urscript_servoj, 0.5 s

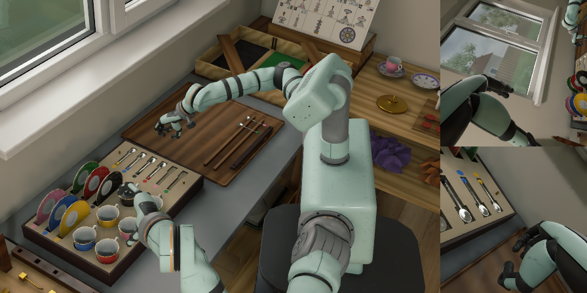R joints 39 79 -37 104 70 -65 66, 542 -395 78, -1 0 -100, 99 -12 -1, 9, tips 14 23 90, 15 55 91, 5 36 61. L joints 33 85 23 109 137 -72 -16, 470 309 452, 59 -26 -77, -30 81 -51, 81, tips 13 10 103, 18 -89 104, 3 -90 105. Torso joints 196. Camera 241 1026 1259, 7 -77 -64, -99 -15 7
servoj([0.6739, 1.3809, -0.6386, 1.8116, 1.2296, -1.1316, 1.1500]) # right
rq_move(225) # right
set_thumb([0.014, 0.023, 0.090]) # right
set_index([0.015, 0.055, 0.091]) # right
set_middle([0.005, 0.036, 0.061]) # right
servoj([0.5751, 1.4841, 0.3939, 1.8972, 2.3956, -1.2617, -0.2806]) # left
rq_move(0) # left
set_thumb([0.013, 0.010, 0.103]) # left
set_index([0.018, -0.089, 0.104]) # left
set_middle([0.003, -0.090, 0.105]) # left
set_torso([0.196])

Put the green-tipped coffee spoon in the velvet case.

servoj([0.2968, 1.5914, -0.4459, 1.5750, 2.1290, -0.7431, -0.3725]) # right
rq_move(220) # right
set_thumb([0.014, 0.023, 0.091]) # right
set_index([0.014, 0.057, 0.092]) # right
set_middle([0.006, 0.036, 0.063]) # right
servoj([0.5772, 1.4856, 0.3903, 1.8965, 2.3948, -1.2609, -0.2806]) # left
set_middle([0.003, -0.089, 0.105]) # left
